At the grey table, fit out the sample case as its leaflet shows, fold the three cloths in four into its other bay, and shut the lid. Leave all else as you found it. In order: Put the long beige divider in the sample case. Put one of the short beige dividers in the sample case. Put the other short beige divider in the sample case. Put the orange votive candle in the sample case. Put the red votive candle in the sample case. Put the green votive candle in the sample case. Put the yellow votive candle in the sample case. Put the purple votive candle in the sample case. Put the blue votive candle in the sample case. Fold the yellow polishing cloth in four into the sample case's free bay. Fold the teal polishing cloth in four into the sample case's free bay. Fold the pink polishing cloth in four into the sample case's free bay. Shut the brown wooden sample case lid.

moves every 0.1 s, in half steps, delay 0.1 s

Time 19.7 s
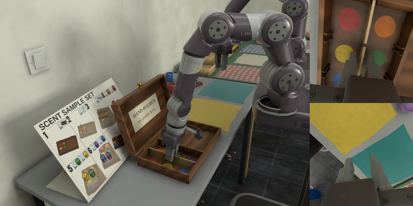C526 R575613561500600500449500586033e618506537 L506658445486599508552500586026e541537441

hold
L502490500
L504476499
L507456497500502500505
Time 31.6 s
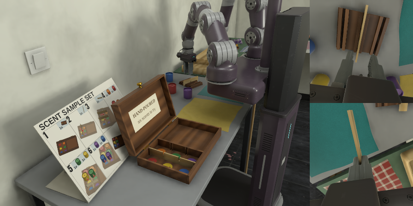C526 R591636636500600500434500575003e605514612 L541647632500600499560499420031e551547579

L500550500
L498538498
L499528496
L500512498
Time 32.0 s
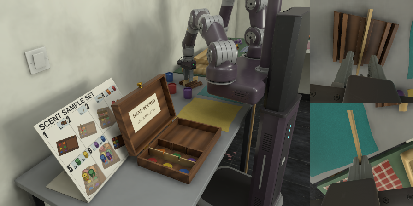C526 R591636636500600500434500575003e605514612 L541656632500600500560500420031e551553581

hold
hold
L500498498500500500469
hold
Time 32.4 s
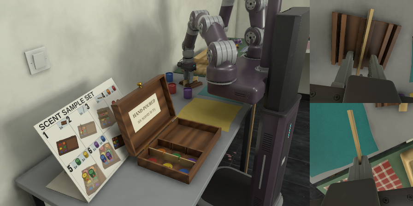C526 R591636636500600500434500575003e605514612 L541658632500600500560500420031e551554582

hold
hold
hold
hold
hold
